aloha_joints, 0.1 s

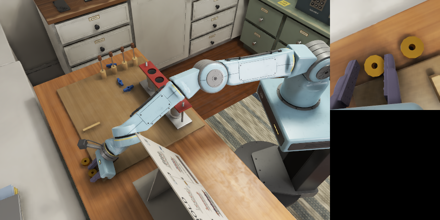R joints -7 82 32 40 -72 24 -148, 875 239 880, 71 19 -68, 27 -96 1, 38. Torso joints 581. Camera 640 693 1703, -4 -64 -76, -100 7 -2
[-0.122, 1.424, 0.566, 0.699, -1.260, 0.423, -2.591, 0.53, 0.581]

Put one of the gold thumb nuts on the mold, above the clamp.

[-0.123, 1.424, 0.566, 0.699, -1.260, 0.423, -2.590, 0.27, 0.581]
